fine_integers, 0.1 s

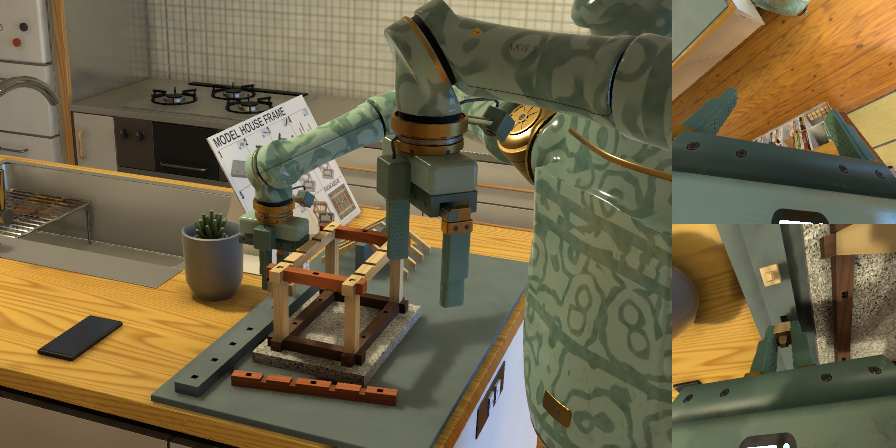R 348 -559 75, 1 0 -100, -72 69 -1, 17. L 399 116 379, 0 0 -100, 0 100 0, 110. Base. Camera 771 872 732, -33 -88 -34, -94 35 1
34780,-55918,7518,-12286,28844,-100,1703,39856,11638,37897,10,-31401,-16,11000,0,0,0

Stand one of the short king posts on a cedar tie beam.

34722,-55156,12698,-12289,28856,-63,50,39840,11660,37902,10,-31408,-9,11000,-4,2,-3
